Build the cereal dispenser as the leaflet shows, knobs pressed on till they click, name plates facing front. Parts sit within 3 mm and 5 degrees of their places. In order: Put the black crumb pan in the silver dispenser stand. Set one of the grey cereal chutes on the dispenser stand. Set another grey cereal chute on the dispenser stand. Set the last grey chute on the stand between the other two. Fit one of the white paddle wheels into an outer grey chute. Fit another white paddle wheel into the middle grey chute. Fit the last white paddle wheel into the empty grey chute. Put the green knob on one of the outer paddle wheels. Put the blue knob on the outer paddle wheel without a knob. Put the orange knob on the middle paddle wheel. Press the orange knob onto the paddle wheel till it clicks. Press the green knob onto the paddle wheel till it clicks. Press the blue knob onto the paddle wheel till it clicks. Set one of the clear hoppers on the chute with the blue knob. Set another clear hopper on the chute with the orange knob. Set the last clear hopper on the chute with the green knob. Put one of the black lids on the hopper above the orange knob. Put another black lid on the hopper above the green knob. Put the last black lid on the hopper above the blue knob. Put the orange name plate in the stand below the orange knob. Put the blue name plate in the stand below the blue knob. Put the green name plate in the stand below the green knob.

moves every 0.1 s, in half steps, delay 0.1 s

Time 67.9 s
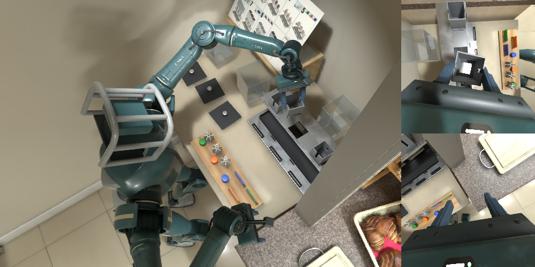C564 R518769293542591508519500402072e452728228 L559774400515589457404502471057e482727450

L533546468493468498500e518520493
L529548472493474498500e516522494
L520542483493484498500
L508530493
L500516500500498500500
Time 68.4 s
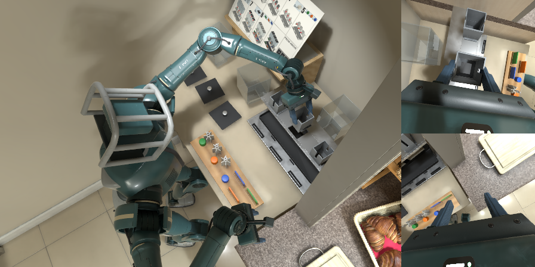C564 R518769293542591508519500402072e452728228 L567785393525587457413500450057e485731449

hold
hold
hold
hold
L502510499
L502522499497500500500
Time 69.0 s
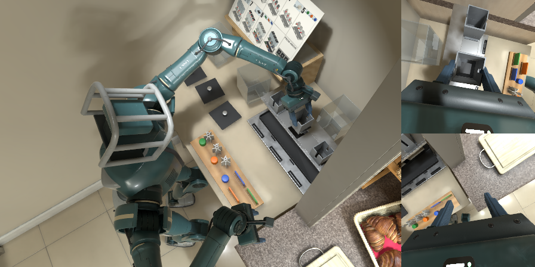C564 R518769293542591508519500402072e452728228 L567788393525587457414500449057e485732449

L499536498
L499542498
L499540498
L500536500
L500526500
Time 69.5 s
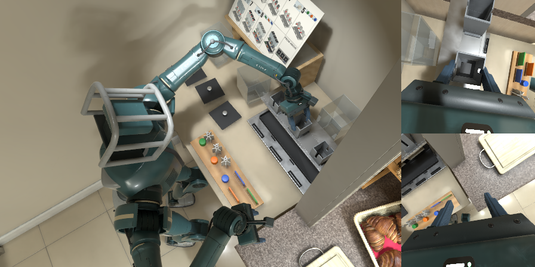C564 R518769293542591508519500402072e452728228 L567797393525586456414499449057e487735450

L500516500
L500506500
hold
hold
L500506500500500500515
hold
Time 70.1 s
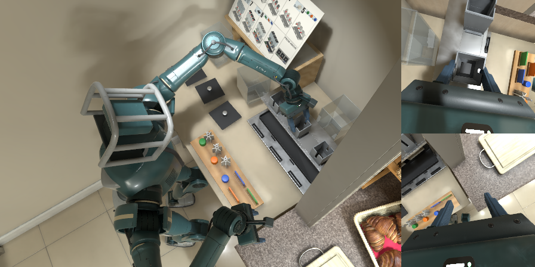C564 R518769293542591508519500402072e452728228 L567800393525586456414499449059e487737450

hold
hold
hold
hold
L497490505
L492476512
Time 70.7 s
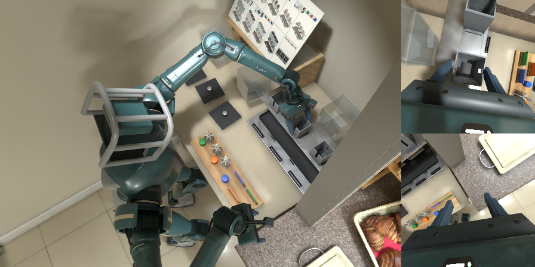C564 R518769293542591508519500402072e452728228 L567800393525586456414499449072e487737450

L487458522
L481446527
L466454525504500505500
L449472518508498509494
L427492511516496515500e469478522
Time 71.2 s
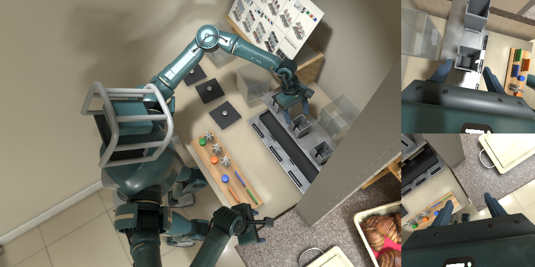C564 R518769293542591508519500402072e452728228 L560789399524587458414499449071e480731456

L410506507523496520494e473486521
L403516502527496522500e478486514
L401522499527496522494e485492510
L401524499528496523500
L404524499528494523494
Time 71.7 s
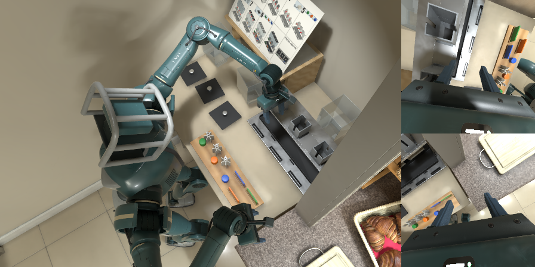C564 R518769293542591508519500402072e452728228 L538792400511597476416496445054e475728460

L404526496528494523500e502494493
L404526496527496522494e506498492
L404526496527496522500
L404524496528494520494
L404524496531494521500
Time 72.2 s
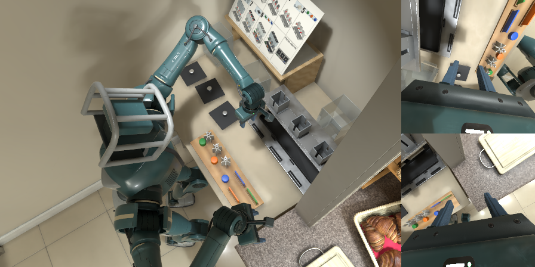C564 R518769293542591508519500402072e452728228 L512799399491600502420494440042e475725457

L405526498528496520494
L407530496528496520500e526486454
L408534498530496519495e532488445
L418540497524496516500e535500448
L434544497519496513500
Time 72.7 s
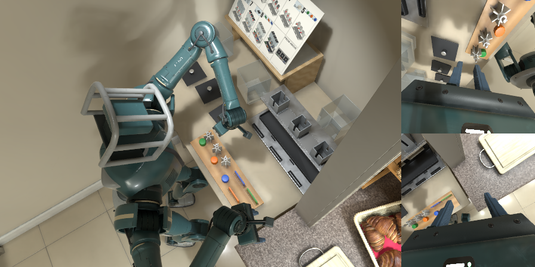C564 R518769293542591508519500402072e452728228 L484808399472591531424499435025e483721444

L459540499512498508500
L483530499e521526490
L496516498
hold
hold
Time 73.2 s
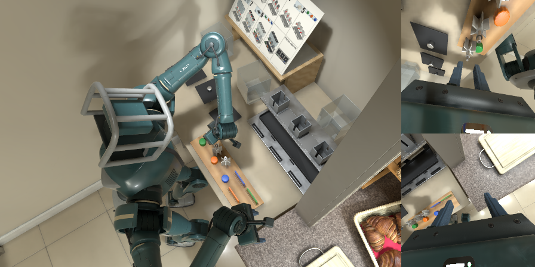C564 R518769293542591508519500402072e452728228 L477816399467587538425500434025e488726440

hold
hold
L497510508501500502500e503520513
L492524515e507538526
L483542523e508550530
L480552526498500501500e506558532
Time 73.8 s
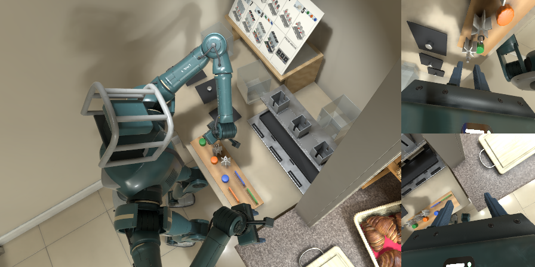C564 R518769293542591508519500402072e452728228 L476819401467586538425500434025e489730442

L483540517e504550526
L492520509500500500500e500530516
L497506503e499514508
hold
hold
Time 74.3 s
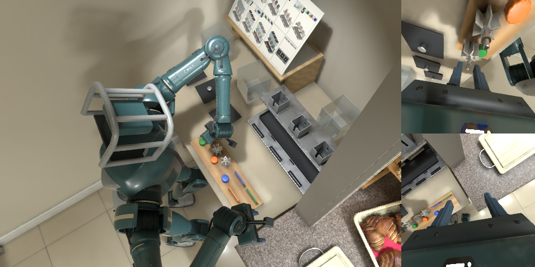C564 R518769293542591508519500402072e452728228 L473826404466586537425499434025e489740448

L500500500500500500474
hold
hold
hold
hold
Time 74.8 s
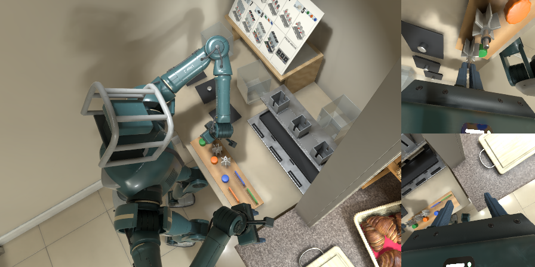C564 R518769293542591508519500402072e452728228 L473826404466586537425499434006e489740448

hold
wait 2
L500496500
L500488500
L500470500502498499500
L503454500503496495500
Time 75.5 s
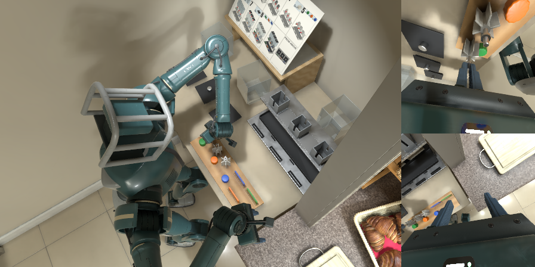C564 R518769293542591508519500402072e452728228 L473823404466586537425500434006e488738449

L508448501507492486500
L515454502510488478500
L527462503512486471500
L536470505511484470500
L539472506511482470500e488464489
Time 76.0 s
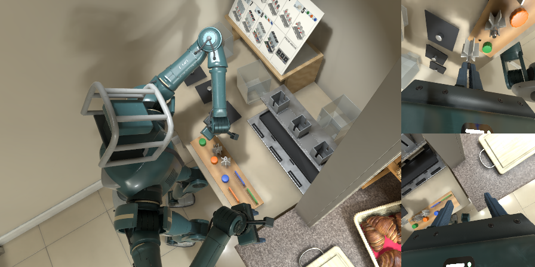C564 R518769293542591508519500402072e452728228 L478812405481589542435520427006e484729449

L542472506511482470500e488464489
L542472506509484468500e488468489
L542472506506484468500
L541472504505484466500
L541472504505484466500
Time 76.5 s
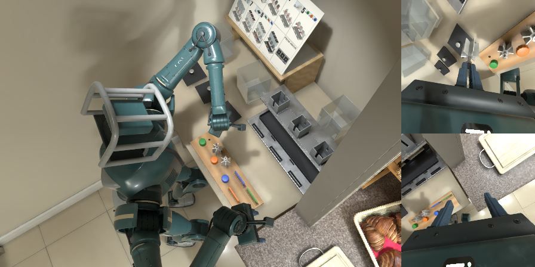C564 R518769293542591508519500402072e452727228 L489804406500589547458542420006e481720446

L542470506504484468500
L542470506504484468500
L541470504501484467500
L541470504499486466500
L541472504499486466500
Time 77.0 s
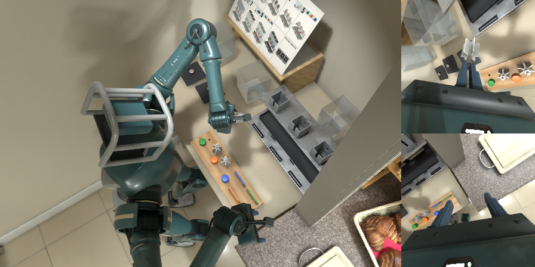C564 R518769293542591508519500402072e452728228 L499797407518585549482552417006e478716446

L541472504497484466500e485480495
L542470506497486466500
L542470506497486466500
L542472506494486466500
L542472506492488467500
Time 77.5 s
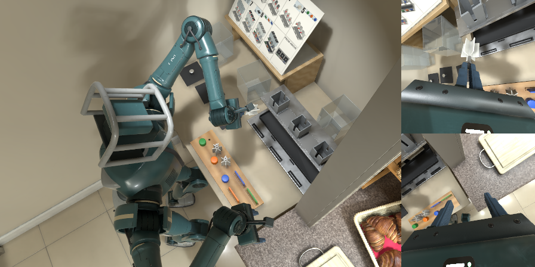C564 R518769293542591508519500402072e452728228 L511789409537578551511551414006e474712445

L541472507492488467500
L542472509491488465500
L543474510491488465500
L543476510490490467500e498510515
L543478510488490468500e503524524
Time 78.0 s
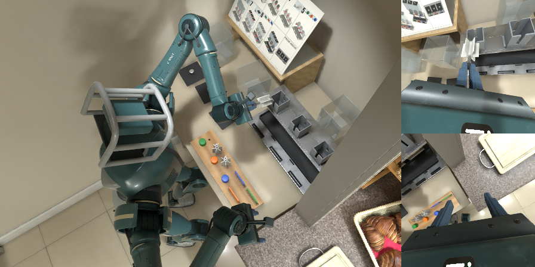C564 R518769293542591508519500402072e452728228 L524781411556566549536534413006e472712448

L543484513487492466500
L543492518487492466500
L541500520487492466500e507532529
L538516520486494469500e515548529
L531530518486496472500
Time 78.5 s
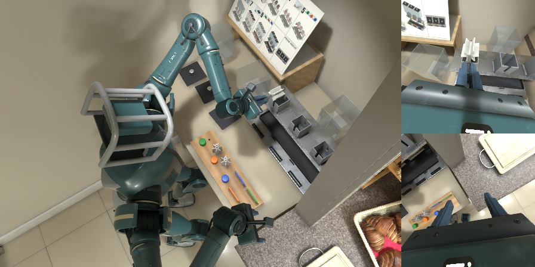C564 R518769293542591508519500402072e452728228 L535780416571554546550509414006e474721455

L516534510491498481500
L504530502495498491500
L500518500
hold
hold
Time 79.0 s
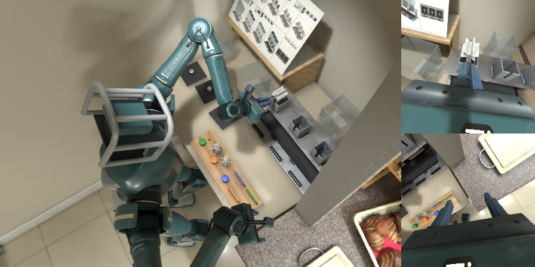C564 R518769293542591508519500402072e452728228 L537787417575549545552500414006e476726457

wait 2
L504502499
L506504498497502500500e501514510
L503510497e503524513
L500516500e507524508
L500528500
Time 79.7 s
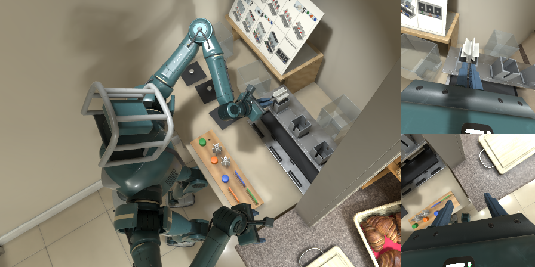C564 R518769293542591508519500402072e452728228 L538789417575550544551499414006e477730458

L500538500
L500544500
L499544498
L499542498
L500538500
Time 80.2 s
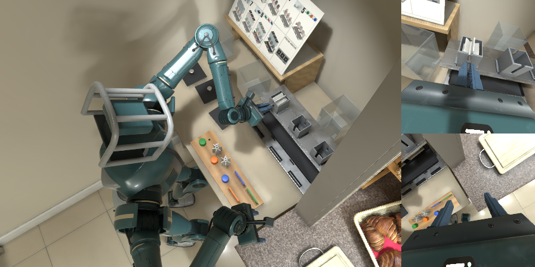C564 R518769293542591508519500402072e452728228 L538800417575550544551499414006e481736457

L500528500e512510489
L500518500
hold
hold
hold
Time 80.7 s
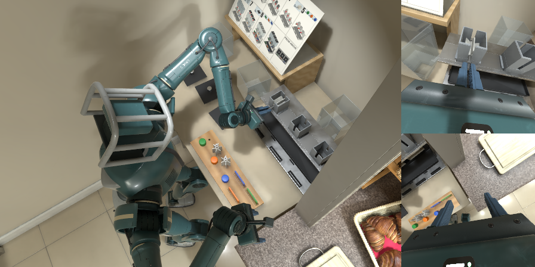C564 R518769293542591508519500402072e452728228 L538804417575549544551499414006e483738455

L500504500501500502514
hold
L500504500498500501500
hold
hold
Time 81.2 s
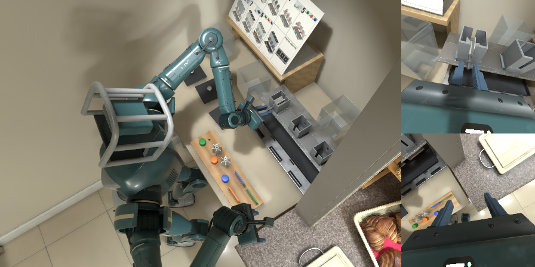C564 R518769293542591508519500402072e452728228 L538804417575550544551499414020e483738455

hold
hold
L489496494
L477492486498500501500
L466492479494500508500
L458496476486500515500
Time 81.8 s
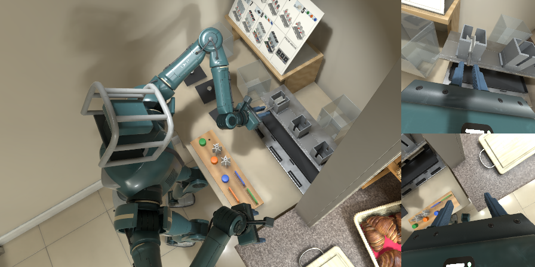C564 R518769293542591508519500402072e452728228 L534803414574553542551498414020e483737455

L458500479482500521500
L462504480477498525505
L466506482476498527500e474492525
L466506482476498527500e474492525
L464506483477498528500
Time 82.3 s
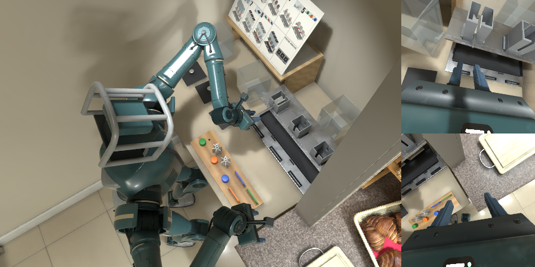C564 R518769293542591508519500402072e452728228 L523804409559575530553492415025e477736461

L464508483477498528500
L464508483477498528500
L461506483477498528500
L461506483477496528500
L461506483477496528500
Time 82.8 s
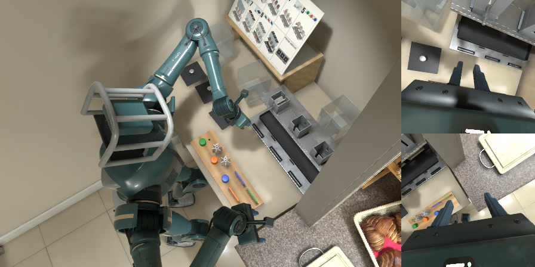C564 R518769293542591508519500402072e452728228 L514805404539591514556489418025e473737466

L461506483478498530500
L463506485478498530500
L463506485480496528500
L461506483481496530500e489508512
L461506483481496530500e492508507
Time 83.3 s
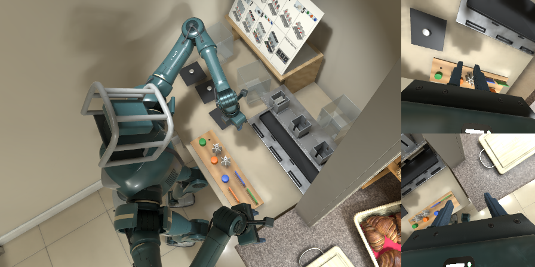C564 R518769293542591508519500402072e452728228 L502807400509599494563490423025e468741471

L463506485481496530500e491514511
L463508485479496531500e492518509
L463508485479496531500
L463512485481498530500
L466514485484498530500
